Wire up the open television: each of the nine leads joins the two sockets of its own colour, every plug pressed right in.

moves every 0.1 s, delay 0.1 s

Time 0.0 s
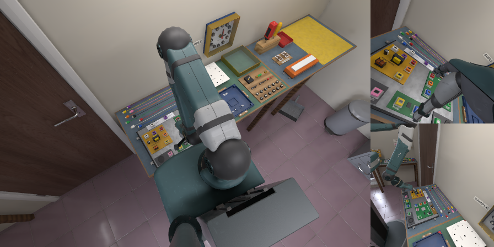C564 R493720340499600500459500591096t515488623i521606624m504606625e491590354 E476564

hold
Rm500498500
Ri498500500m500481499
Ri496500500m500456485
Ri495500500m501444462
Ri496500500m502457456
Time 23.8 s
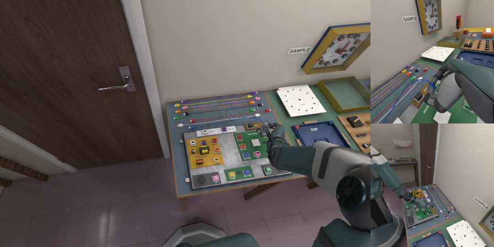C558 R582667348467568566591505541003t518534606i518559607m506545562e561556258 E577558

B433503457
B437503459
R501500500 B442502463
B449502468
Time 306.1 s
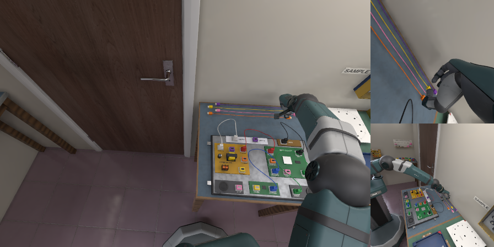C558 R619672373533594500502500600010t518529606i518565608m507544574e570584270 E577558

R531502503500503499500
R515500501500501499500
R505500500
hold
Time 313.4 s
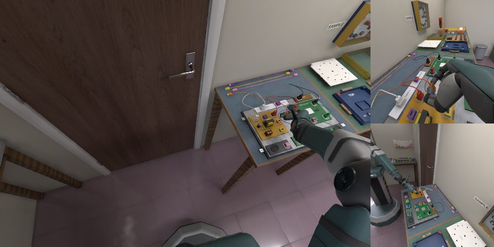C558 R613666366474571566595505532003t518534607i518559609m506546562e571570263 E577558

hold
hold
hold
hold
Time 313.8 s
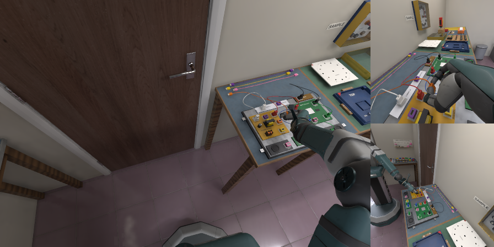C558 R613666366474571566595505532003t518534607i518559609m506546562e571570262 E577558

hold
hold
hold
R500500500
R500504501497499500500t501510495i502490494
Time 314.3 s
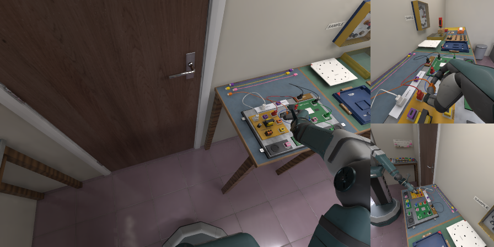C558 R613666366474571566595505532003t518534607i518559609m506546562e571570262 E577558

R500509503494498501500t501508496i502492495
R501516507490497502500t500506497i501493496
R501521508487496502500i501494497
R501518507489496502500t500505497
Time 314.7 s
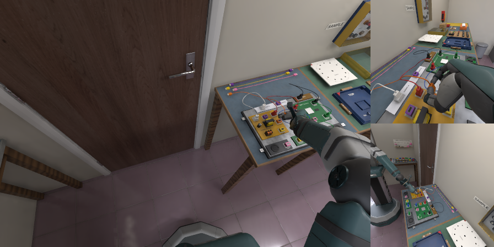C558 R613672368471577557593510534003t518534607i518559608m506546562e571573264 E577558

R501512505492497501500t500505498i501495498
R501506502t501504498m500499501
Ri501496498
hold
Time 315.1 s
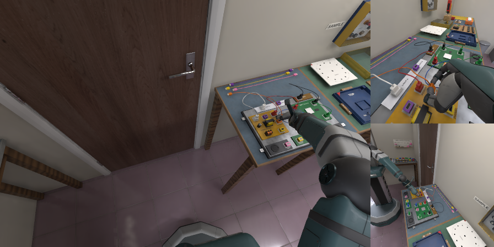C558 R613677369468582548592515536003t518534607i518559608m506545563e572579267 E577558

Rt500504498m500500501
Ri500496498m500500502
hold
R499501499
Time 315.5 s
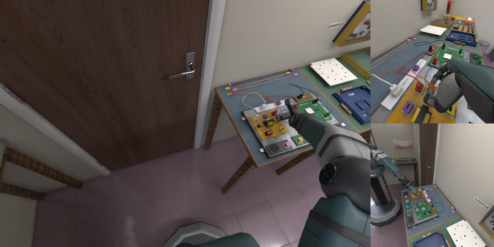C558 R613677369468582548592515536003t518534607i518559608m506545564e572579267 E577558

R498503497
R498504497
R500504498
R500504501
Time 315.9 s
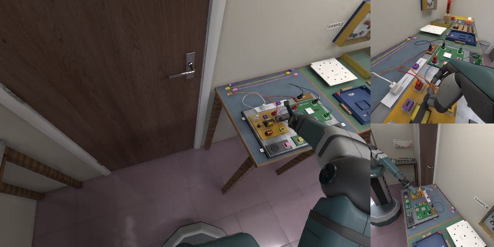C558 R612678368468582548592515536003t518534607i518559608m506545565e572579267 E577558

R500503504
R501503504502500499500
R504502501506502498500
R503501498511502497500
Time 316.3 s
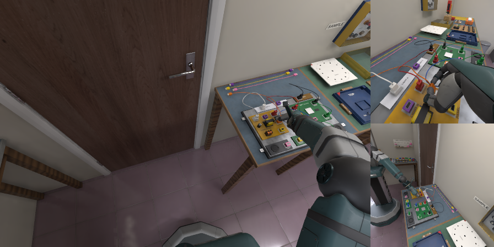C558 R613679370469580551593512536003t518534607i518558608m506545565e573581268 E577558

R499501495513502496500m500500501
R498502494512502496500t500505498
R501502495509501497500t500506498i501495498m500500499
R501501496507501498500i501494497m500500498
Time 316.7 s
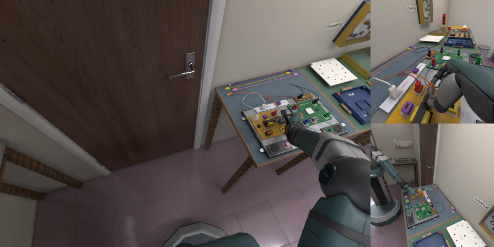C558 R613679369475573564594502535003t519534606i518558608m506545566e573580267 E577558

R499502496506501498500t500507497
R499502496505500498500t500508496i501493496m500500498
R500502496504500498500
R501502497505501498500
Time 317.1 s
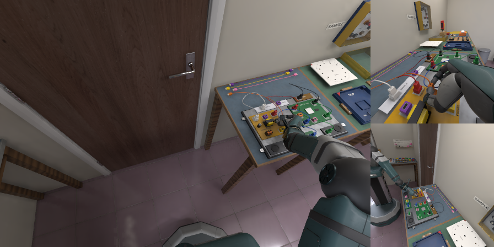C558 R613679368478568570594496534003t519534607i518558608m506545563e573580267 E577558

R500503496505501498500
R499503497503500499500
R499502499502500499500
R499501500
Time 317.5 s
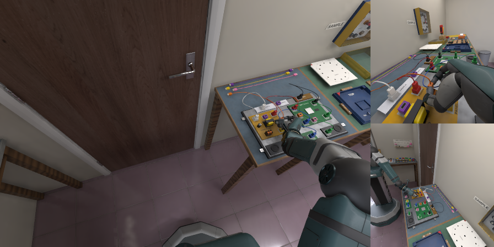C558 R614679367480564574594492533003t519534607i518558608m506545563e573581267 E577558

hold
hold
R499501500496499499500t500514493i503488493m500500501
R499501500495498499500t501522487i504481487m500500502
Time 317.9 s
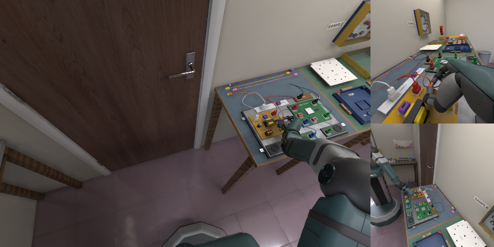C558 R614679367480564574594491533003t519534607i518558608m506545563e573581268 E577558

R499502500502501501500t502525483i504477483m500500501
R500502501509503503500t502525483
R500503500505502502500t503523485i503478485m500500499
R500504500497499499500t503525483i504477483
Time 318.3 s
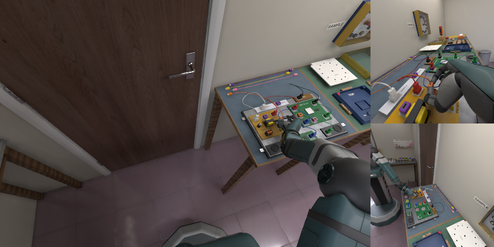C558 R613679367480561577595492531002t518534607i519559608m506545564e573582268 E577558

R500506501t504525482i505477482
R500507500
R500508500
R499507501
